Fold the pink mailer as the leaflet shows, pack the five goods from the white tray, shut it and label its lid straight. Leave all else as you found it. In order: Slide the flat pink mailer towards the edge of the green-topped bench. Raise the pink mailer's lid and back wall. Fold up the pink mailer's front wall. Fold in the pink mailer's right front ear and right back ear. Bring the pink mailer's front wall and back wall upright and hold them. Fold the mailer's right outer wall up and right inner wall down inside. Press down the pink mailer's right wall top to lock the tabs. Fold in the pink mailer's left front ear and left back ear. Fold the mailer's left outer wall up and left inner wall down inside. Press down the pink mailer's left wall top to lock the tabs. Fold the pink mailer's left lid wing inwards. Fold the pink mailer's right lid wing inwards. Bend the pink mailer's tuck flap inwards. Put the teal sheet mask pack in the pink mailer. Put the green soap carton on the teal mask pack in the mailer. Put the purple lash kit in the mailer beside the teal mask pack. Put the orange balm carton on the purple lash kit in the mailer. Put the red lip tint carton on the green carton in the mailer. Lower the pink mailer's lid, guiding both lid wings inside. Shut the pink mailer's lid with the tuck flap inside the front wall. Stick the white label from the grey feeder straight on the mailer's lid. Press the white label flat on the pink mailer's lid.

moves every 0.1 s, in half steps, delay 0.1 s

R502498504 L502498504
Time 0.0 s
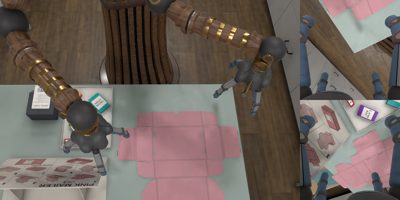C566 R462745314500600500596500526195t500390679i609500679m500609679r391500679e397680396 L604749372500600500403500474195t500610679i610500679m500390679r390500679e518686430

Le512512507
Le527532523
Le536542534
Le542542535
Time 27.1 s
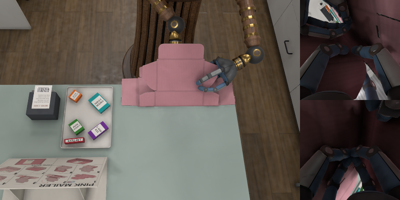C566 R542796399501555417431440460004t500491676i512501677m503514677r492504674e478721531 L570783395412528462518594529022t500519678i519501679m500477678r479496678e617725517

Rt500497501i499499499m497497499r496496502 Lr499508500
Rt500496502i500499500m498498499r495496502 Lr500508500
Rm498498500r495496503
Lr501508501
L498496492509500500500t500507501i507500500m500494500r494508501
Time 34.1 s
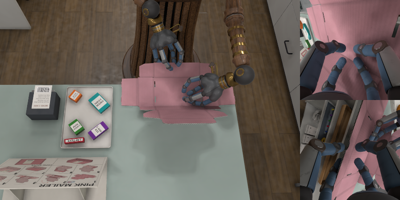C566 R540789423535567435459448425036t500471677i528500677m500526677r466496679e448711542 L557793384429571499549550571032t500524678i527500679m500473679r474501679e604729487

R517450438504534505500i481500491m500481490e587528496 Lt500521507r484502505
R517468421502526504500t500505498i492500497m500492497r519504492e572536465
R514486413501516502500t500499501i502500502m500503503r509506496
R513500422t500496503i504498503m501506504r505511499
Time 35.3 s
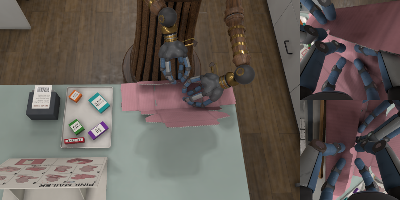C566 R544784402520570431446449433040t500471679i529500679m500530679r470501679e466720531 L558793383429571497549551571036t500528678i527500679m500473679r469497680e604729488

Lt500514505r494510502
R497500499 Lr494511502
R487488524500494500500r494501502 Lr495511502
R472472558497482499500t500499500i501500500m500501500 Lt500513505r496512502
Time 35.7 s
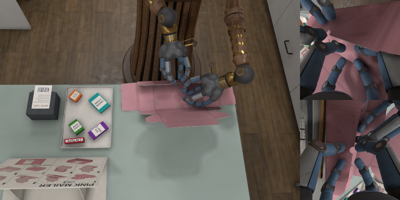C566 R543784402521570431446449433040t500471679i530500679m500530679r467502680e466720531 L558793383429571498549551571035t500528678i527500679m500473679r470497680e604729488

R468470580497474499500t500495500i505500500m500505500r492500501
R470480586497470499500r494499500e404452544 Lr496513502
R463486567496466497500t500496500r497499499e395452522 Lt500512506
R449486538497464499500r504498498e394456500 Lr496513501
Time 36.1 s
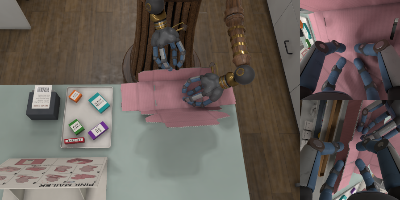C566 R538779419535569436460449424048t500466679i534500679m500534679r459502681e451712541 L557793383429571498549551571035t500527678i527500679m500473679r472499680e604729488

R441484520497462499500r506498498e388458481
R440484518499462498500e383456465 Lt500512505
R440484518499462498500e382450453
R441482515499462498500e382442440
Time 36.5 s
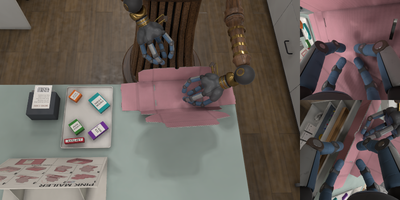C566 R525775424552567447483448416050t500465679i535500679m500535679r464500679e426702538 L558794384430571498549551571034t500526678i527500679m500473679r473501679e604729487

R444484505499464498500e386440424 Lr494510502
R450488493498468496500e396442408
R456492483497472495500e407444400 Lr494509502
R465494475497478493500e426450402 Lt500512504
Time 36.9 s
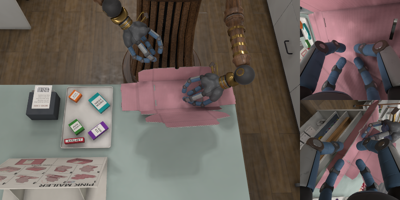C566 R514772425565566462504447415050t500465679i535500679m500535679r465500679e402690523 L558793384430571498549550571034t500526679i527500679m500473679r473501679e604729487

R474496470497484493500e443456405 Lr493509502
R477498471497486493500e450454402 Lt500511504
R478498473498486492500e451444390 Lr493508502
R478498473497488495500e460444390
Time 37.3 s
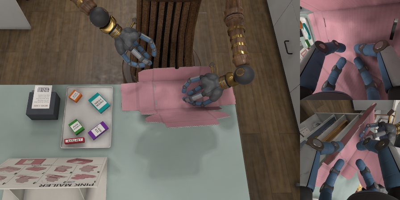C566 R508771419573561470512445417050t500465679i535500679m500535679r465500679e388679501 L558794383430571498549550571034t500527678i527500679m500473679r474501678e604729488

R481498474498490496500e475460421
R484498477498492496500e493486468 Lr492508503
R488498479497492495500e507512510 Lr492507503
R487498482497490495500e514526529
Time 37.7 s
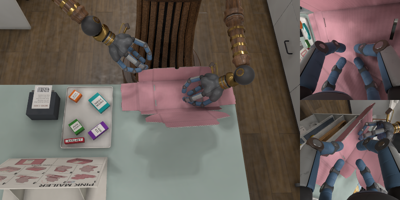C566 R504771413577559475517444419050t500465679i535500679m500535679r465500679e382671484 L557794383430571498549550571034t500527678i527500679m500473679r474501678e604729488

R487496482497490495500e516528528
R485496478498492496500
R486500476499490494500 Lt500511505r492507504
R478502459497482490500
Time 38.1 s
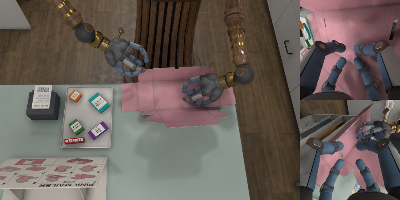C566 R500770409581555480520442421050t500465679i535500679m500535679r465500679e385676489 L558794384430571498549550571034t500526678i527500679m500473679r473501678e604729488

R472502438494474483500 Lr491506504
R482504431494472478500e565584464 Lt500510505
R499510434496474473500e572582443
R511514439496474473500e570566415
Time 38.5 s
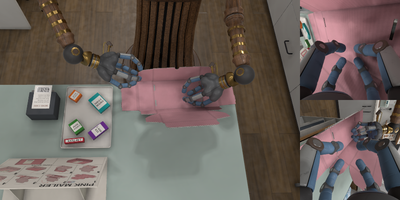C566 R496770396590542494525436428050t500465679i535500679m500535679r465500679e395689486 L558794384430571498549550571034t500526678i527500679m500473679r474501679e604729488

R514514442494476474500e574558409 Lt500511505
R511510463497486484500e554538443
R508506489499496494500e522516481 Lr490506504
Re504504498
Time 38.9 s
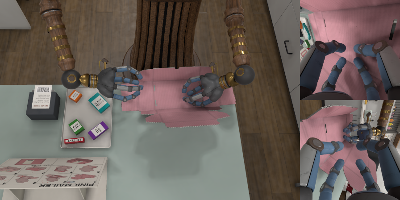C566 R498772386596527506524430433050t500465679i535500679m500535679r465500679e409701470 L558794384430571499549550571033t500526678i527500679m500473679r474500679e604729488

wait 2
Lt500512505
Lr489506504
R504500500
R504500500
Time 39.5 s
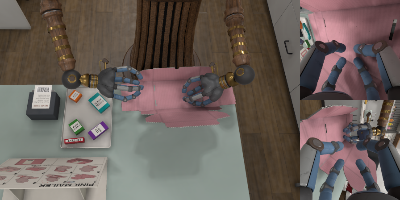C566 R498773386596527506524429433050t500465679i535500679m500535679r465500679e409702470 L558794384430571498549550571033t500525678i527500679m500473679r474500679e604729488

hold
Lt500513504
hold
Rt500496501i504500501m500504501r496500501 Lr488506504
Rt500472506i528500505m500527505r473500505
Rt500442504i565500501m500565501r435500501
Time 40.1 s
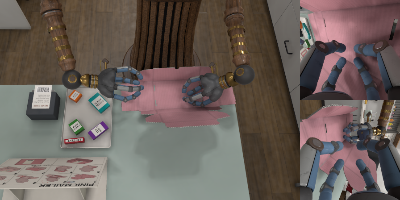C566 R498773386596527506524429433054t500463679i536500679m500537679r463500680e409702470 L558794384430571498549550571034t500526678i527500679m500473679r474500679e604729488

Rt500417486i580500491m500583490r420500491
Rt500430478i573500481m500576479r427500481 Lr487505504
Rt500454477i549500479m500549479r451500479
Rr474500485
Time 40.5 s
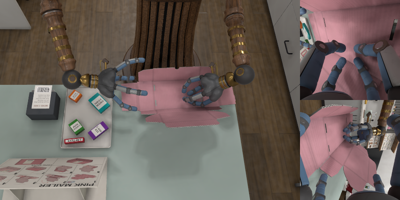C566 R498773386596527506524429433195t500376668i620500672m500623671r379500672e409702470 L558794384430571498549550571034t500526678i527500679m500473679r474500678e604729488

Rt500488492m500509494
Rt500492493i504500497 Lt500513506r487505505
R507504501t500499497
R528518498 Lr486505505
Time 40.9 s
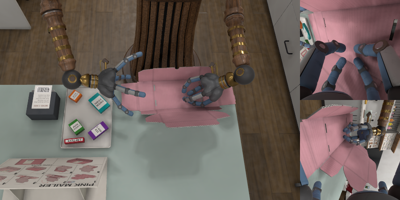C566 R498773386596527506524429433195t500363659i638500662m500638662r363500662e409702470 L558794384430571498549550571033t500526678i527500679m500473679r474500678e604729488

R547526497e538528491
R558518501e544534503
R554506505t500503504i496500502m500496502r504500502e530524508
R538500506501500502500t500509508i490500505m500489505r510499505e519516506 Lr486505505
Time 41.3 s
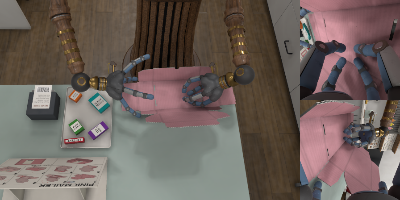C566 R508777386596527506524429434195t500364659i638500662m500638662r363501662e416707469 L558794384430571498549550571033t500526678i527500679m500473679r473500678e604729488

R521498503t500502502i496500503m500496503r504499503e516512506
R509496500501500502500t500509504i485500509m500485508r516500509e512510507
R503496501502500504500t500517506i470500513m500471513r531500513e510506506 Lt500514506
R503496501t500524509i460500515m500460515r542500515 Lr485505506
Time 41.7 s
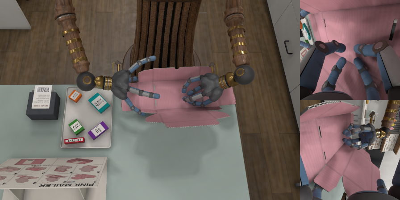C566 R512777386596528506525430433195t500371664i627500669m500627669r373500668e419710471 L558794384430571498549550571033t500526678i527500679m500473679r473500678e604729488

R504496503501500502500i468500510m500469510r531500510
R503496501t500527513i465500507m500465507r532500508
R503494501501500502500t500526512i474500505m500474505r523500506 Lt500514505
Rt500526510i475500503m500475503r524499504
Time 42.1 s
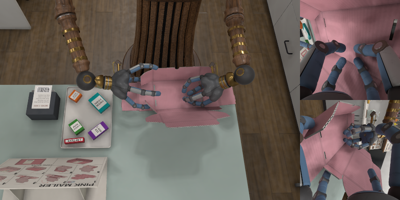C566 R512776386595530506526431432166t500398677i583500683m500584682r410499681e420710472 L558794384430571498549550571033t500526678i527500679m500473679r473500679e604729488

R503496501499500503500t501512503i493500501m500493501r510499502
R503498501500500504500t501511500i494500499m500494499r511499499
Rt501509497i498500495m500498495r508499495 Lt500514505r484505505
R503498501501500502500t501506497i505500496m500504496r499499496
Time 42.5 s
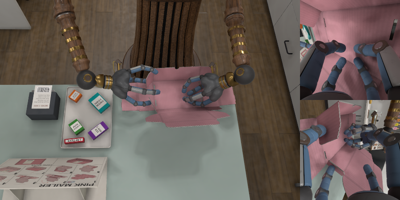C566 R512776386594533506528432432132t500417682i567500684m500568684r426498684e418709472 L558794384430571498549550571033t500526678i527500679m500473679r473500679e604729488

R503498501501500502500t500512497i500500496m500500496r502500496 Lr484504505
R503498501502500504500t500512498i498500498m500498498r504500498
Rt500509499i497500498m500497498r505501499
R501498502499500503500t500506499i498500499m500498499r506502499
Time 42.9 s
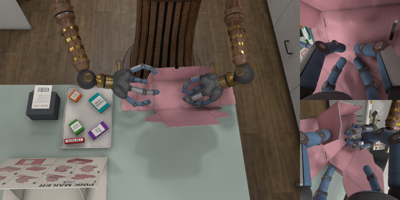C566 R512776386594535507529433431118t500429679i566500679m500567679r429498679e417708472 L558794384430571498549550571033t500526678i527500679m500473679r473500679e604729488

R502498504499500503500t500504500i499500500m500499500r506502500
R503498501502500504500 Lr483504506
Rt500502500r502500500
R503500501501500502500t500499500r499500500 Lt500515505
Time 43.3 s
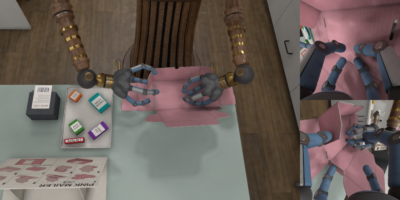C566 R512776386593537507531434431114t500432679i565500679m500565679r433499679e416707472 L558794384430571498549550571033t500526678i527500679m500473679r473500679e604729488

R504500503t500498500i501500500m500501500r497499500
R505502502t500497500i502500500m500502500r496499500
R505502502t500496500i504500500m500503500r496499500
R505502502t500496500i504500500m500504500r496500500
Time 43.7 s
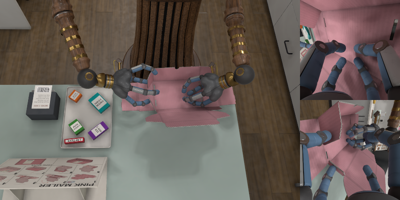C566 R512776386593537507531435431117t500430679i566500679m500566679r430498679e416707471 L557794384430571498549550571034t500526678i527500679m500473679r473501679e604729488

R505502502t500493500i509500500m500509500r493500500 Lr482503506
R508502503t500487500i514500500m500514500r486501500
R507502501t500480499i518500500m500518500r479502499
R505502502t500478499i518500500m500517500r476502499 Lt500514506
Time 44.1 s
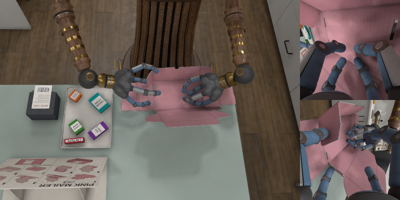C566 R513777386593537507531435431138t500419679i577500679m500577679r419499679e417708471 L557794384430571498549550571034t500526678i527500679m500473679r473501679e604729488

R505502502t500481498m500512500r480502498
R505502502 Lr482502506
R505502502t500512501i496500499m500496499r503500500
R505502502t500519502i492500500m500495500r515499502 Lr481503506
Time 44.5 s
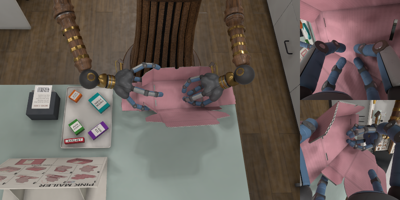C566 R514777387593537507531435431174t500397677i591500679m500591679r397501677e417708471 L558794384430571498549550571033t500526678i527500679m500473679r473500679e604729488

R505502502t500510502i496500500r505499502
R507502501t500499500i495500500m500495500
R509502500t500502501i492500501m500491501r509500502e513510505
R510502502e520516508
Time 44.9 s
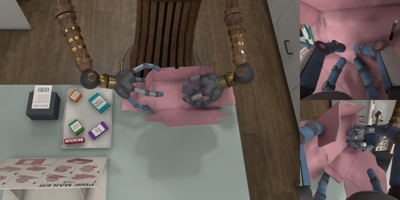C566 R515778387593537507531435431156t500408679i584500679m500584679r402500679e418708471 L558794384430571498549550571033t500526678i527500679m500473679r473500679e604729488

R510502502t500507501i493500501m500493501r512500501e520516508
R510502502t500506500i494500500m500494500r508500500
R510502502t500506500i495500499m500495499r507499500 Lt500515505
R512502501t500506500i495500499m500495499r507499500 Lr480502506
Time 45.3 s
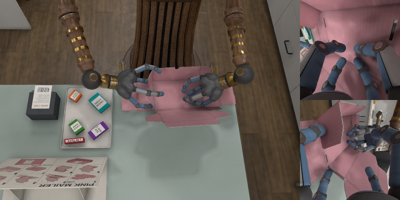C566 R516779387592537507532435431141t500415679i575500680m500576680r412500680e421711473 L558794384430571498549550571033t500526678i527500679m500473679r473500679e604729488

R514504502t500507500i494500499m500494499r509499500
R517504503t500507500i494500500m500494500r509499500 Lr480502506
R519502502t500506500i494500500m500494500r511500500
R526502503t500507500i498500500m500497500r512500500e525516506
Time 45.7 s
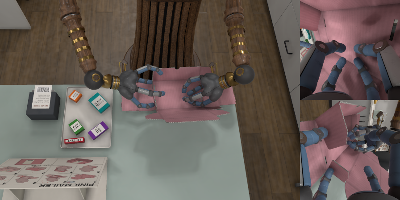C566 R518780387592538507532435431128t500421679i569500679m500569679r418500679e422712473 L557794384430571498549550571034t500526678i527500679m500473679r473500678e604729488

R535504503i499500500r511500500e539524512
R545506505t500504500i503500500m500503500r505500500e541524507
R549506505t500498500i508500500m500508500r498500500e544524508
R549506505t500494500i511500500m500511500r493500500e549524510 Lt500515506r479502507
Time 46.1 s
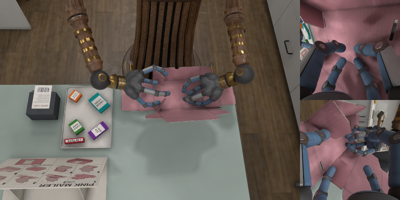C566 R525781387592537507532435431121t500427679i568500679m500568679r428500679e428715474 L557794384430571498549550571034t500526678i527500679m500473679r473500678e604729488

R545506505i509500500m500509500r493501500e538518506
R526504503t500495500r494501500e520508499
Rt500496499r495501500e506504499
hold
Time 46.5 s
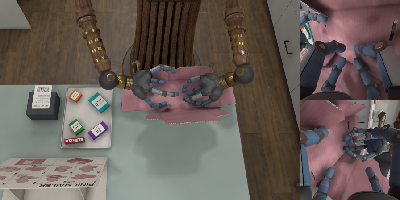C566 R533782388593537507531435431137t500421679i578500679m500578679r422500679e436719475 L558794384430571498549551571034t500526678i527500679m500473679r473500679e604729488

Rm500501500
hold
Rt500499500r497500499
hold
Rt500500501r498500499
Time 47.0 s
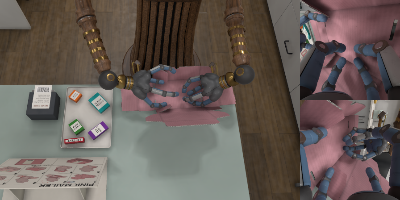C566 R532782388593537507531435431139t500420678i578500679m500579679r420500679e436719475 L558794384430571498549550571034t500526678i527500679m500473679r473500679e604729488

Lr478502507
Rr499500500
hold
R501498502t500500499
Rt500501499
Rr500500501
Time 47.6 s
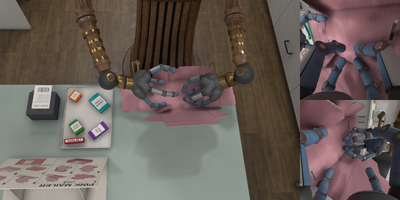C566 R532782388593537507531435431138t500421679i578500679m500579679r420500678e436719476 L558794384430571498549550571034t500526678i527500679m500473679r473500679e604729488

hold
hold
Rr501500500
R489498501t500504501i496500500m500496500r503500500
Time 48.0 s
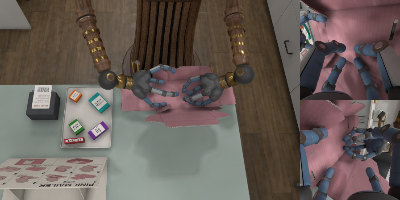C566 R532782388593537507531435431137t500422678i578500679m500579679r420500679e436719476 L558794384430571498549550571034t500526678i527500679m500473679r473500679e604729488

R447498497t500509501i491500500m500490500r509500500 Lr477501507
R410496493t500511500i488500500m500488500r512500500
R397494494t500511500i488500500m500488500r512500500e458478500
R409488495500500504500t500511500i488500500m500488500r512500500
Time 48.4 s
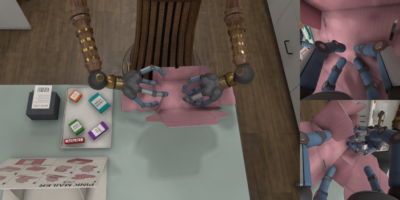C566 R519781387593537506531435431118t500431679i569500679m500569679r430500679e432718477 L558794384430571498549550571033t500526678i527500679m500473679r473500679e604729488

R434472497499504516500t500512500i488500500m500488500r512500500
R464456500500508527500t500512500i488500500m500488500r512500500
R486450503500512531500t500512500i488500500m500488500r513500500 L501516506t500515506
R504450503500512533500t500512500i488500500m500488500r513500500 L503512505
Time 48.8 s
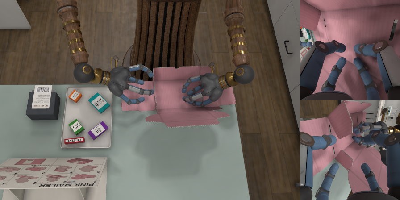C566 R506775386586550502537439430090t500446679i555500679m500556679r443500679e421712480 L558794384430571498549550571034t500526678i527500679m500473679r473500679e604729488

R526458503500512533500t500512500i488500500m500488500r513500500 L508504503503498501500
R550468502501512535500t500513500i487500500m500488500r513500500 L513496500503496501500r478502507
R571474505503512534500t500513500i487500500m500488500r513500500e495494462 L521488497501494502500
R583480506502514532500t500513500i487500500m500487500r513500500e524512457 L528478498501494502500t500512502i503500500m500497500r483504503
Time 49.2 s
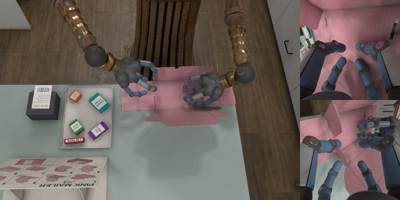C566 R512767386570571495545451425061t500461679i541500679m500542679r458500679e413706481 L558792383430571497548550572041t500534682i527500679m500473679r463498683e604729488

R586488507501514530500t500512500i487500500m500487500r513500500e567542474 L534472501501494502500t500511500i508500500m500492500r484504500
R584500508502512528500t500506500i494500500m500488500r507500500e607564491 L543464506500492504500t500500497i507500500r491503498
R580520508502512523500t500504499i494500499m500494499r507500499e624568504 L561460520500492509500t500493496r510499495
R574536506503512521500t500503499i495500498m500496498r505500498e624558509 L577458530499490512500t500491497r516498496
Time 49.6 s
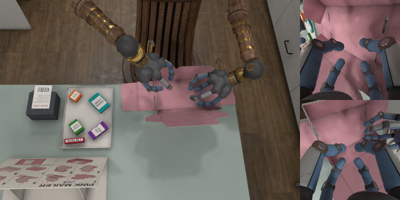C566 R530767387553584491547462420034t500474679i529500679m500527679r471500680e426714475 L566785383428569494542551575057t500543682i534500679m500466679r448502683e605729491

R570546506504510518500t500513494i482500491m500484491r518500491e606542500 L584456535498488514500t500494498r516498496
R563550507503506514500t500501500i498500500m500499500r502500500e585528497 L581460534497490517500
R543548506500504509500t500504498i493500497m500493497r507500497e566522508 L565474524496498524500
R524542504500502504500t500493503i507500504m500507504r493500504e553518519 L547486515495506531500
